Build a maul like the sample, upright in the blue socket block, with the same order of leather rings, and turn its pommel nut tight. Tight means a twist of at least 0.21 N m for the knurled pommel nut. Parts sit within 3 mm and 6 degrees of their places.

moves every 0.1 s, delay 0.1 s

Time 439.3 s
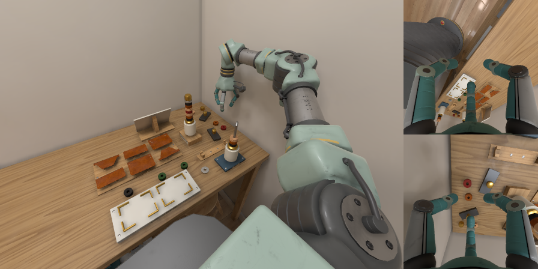C542 R528605416501600501401501488055t500465646i531518646m469518647e563542354 L406564234500600500401500484055t500536646i531482646m469483646e368534183 E461542

R506553503501524500500
R505548502500522500500
R504542502501519500500
R502532500501513500500
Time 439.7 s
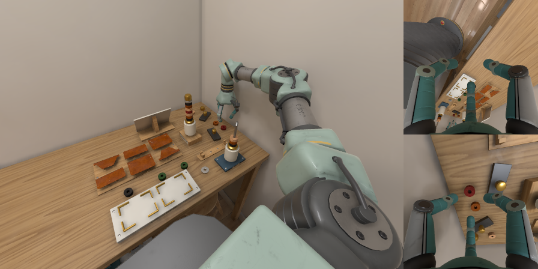C542 R530621417502600500401502513055t500465646i531518646m469518647e562551355 L406564234500600500401500484055t500536646i531482646m469483646e368534183 E461542

R501524499
R500514498
hold
hold
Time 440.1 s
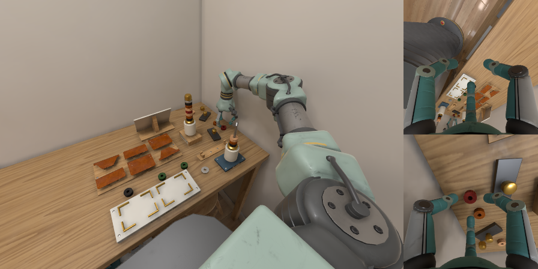C542 R530628417502600501402502519055t500465646i531518646m469518647e562555355 L406564234500600500401500484055t500536646i531482646m469483646e368534183 E461542

hold
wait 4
R502502499500500501500t500504500i496498500m504498500
R502507499
R502514499t500504500i496498500m504498500
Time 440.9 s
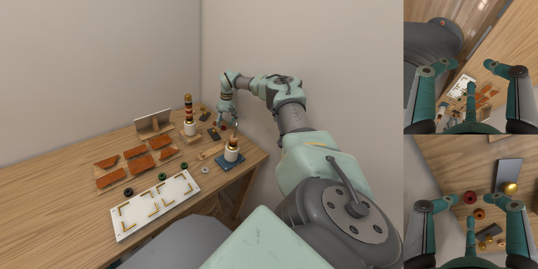C542 R531629418501600501402501519050t500467646i529517646m471516646e562555355 L406564234500600500401500484055t500536646i531482646m469483646e368534183 E461542

R501518499t500504500i496498500m504498500
R500517499t500504500i496498500m504498500
R500512499t500504500i496498500m504498500
R500506498t500504500i496497500m504498500
